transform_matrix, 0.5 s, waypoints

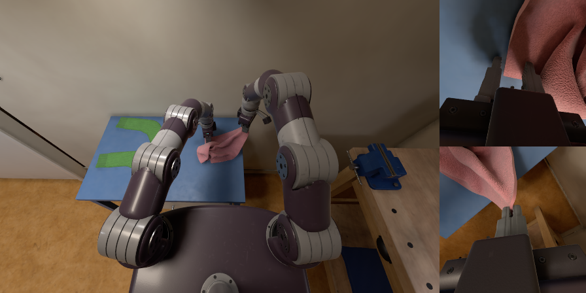R 542 -123 944, 0 0 -100, 87 -50 0, 3. L 579 64 816, 1 0 -100, -99 -17 0, 33. Base. Head 0 58. Camera 13 0 1638, 53 0 -85, 0 -100 0
right matrix: 0.497 0.868 -0.003 0.542 0.868 -0.497 0.002 -0.123 0.000 -0.004 -1.000 0.944; gripper: 0.003
left matrix: 0.169 -0.986 0.006 0.579 -0.986 -0.169 -0.004 0.064 0.005 -0.005 -1.000 0.816; gripper: 0.033
base: 0.000 0.000 0.000
head: 0.000 1.012

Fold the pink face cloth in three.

right matrix: 0.498 0.867 -0.004 0.542 0.867 -0.498 0.003 -0.123 0.000 -0.005 -1.000 0.944; gripper: 0.006
left matrix: 0.170 -0.985 0.007 0.573 -0.985 -0.170 -0.005 0.063 0.006 -0.006 -1.000 0.814; gripper: 0.015
